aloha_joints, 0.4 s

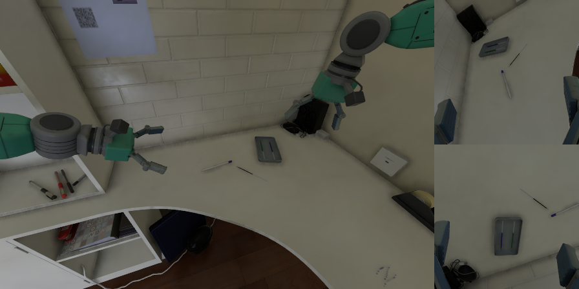R joints 150 51 33 109 -57 -69 59, 471 -363 252, 8 12 -99, 40 91 14, 116. L joints 114 42 55 114 -6 -14 82, 494 58 206, 17 -88 -45, -96 -5 -27, 116. Torso joints 203. Base. Camera 127 -18 498, 76 -15 -63, -20 -98 0
[1.993, 0.735, 0.954, 1.986, -0.111, -0.237, 1.432, 1.00, 2.612, 0.889, 0.575, 1.896, -0.990, -1.199, 1.033, 1.00, 0.203, 0.000, 0.000, 0.000]

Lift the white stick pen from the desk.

[2.017, 0.507, 0.889, 1.860, -0.221, -0.197, 1.735, 0.64, 2.579, 0.835, 0.541, 1.959, -1.015, -0.986, 1.384, 0.65, 0.204, 0.000, 0.000, 0.000]
